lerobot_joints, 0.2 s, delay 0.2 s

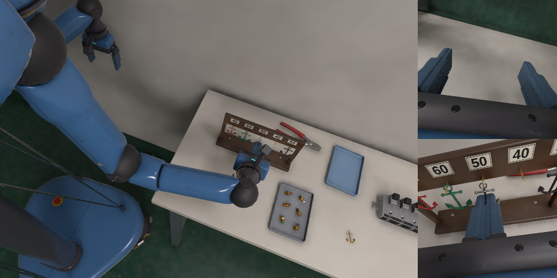R joints 85 9 86 64 -84 99, 321 -641 107, 90 -6 -42, -6 -100 0, 1. L joints -29 21 87 0 -108 29, 499 -18 73, 0 0 -100, 0 100 0, 94. Torso joints 695. Base. Camera -180 -559 898, 51 8 -85, 30 -95 10
{"right_j1.pos": 84.7, "right_j2.pos": 9.2, "right_j3.pos": 86.4, "right_j4.pos": 64.2, "right_j5.pos": -84.2, "right_j6.pos": 98.7, "right_grip.pos": 1, "left_j1.pos": -29.2, "left_j2.pos": 21.3, "left_j3.pos": 86.5, "left_j4.pos": 0.0, "left_j5.pos": -107.8, "left_j6.pos": 29.2, "left_grip.pos": 100, "t1.pos": 694.9, "forward.pos": 0.0, "left.pos": 0.0, "turn_left.pos": 0.0}

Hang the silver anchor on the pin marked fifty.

{"right_j1.pos": 83.4, "right_j2.pos": 9.5, "right_j3.pos": 85.9, "right_j4.pos": 64.0, "right_j5.pos": -83.0, "right_j6.pos": 98.9, "right_grip.pos": 0, "left_j1.pos": -29.2, "left_j2.pos": 21.2, "left_j3.pos": 86.6, "left_j4.pos": 0.0, "left_j5.pos": -107.8, "left_j6.pos": 29.2, "left_grip.pos": 100, "t1.pos": 694.9, "forward.pos": -0.1, "left.pos": -0.1, "turn_left.pos": 0.0}
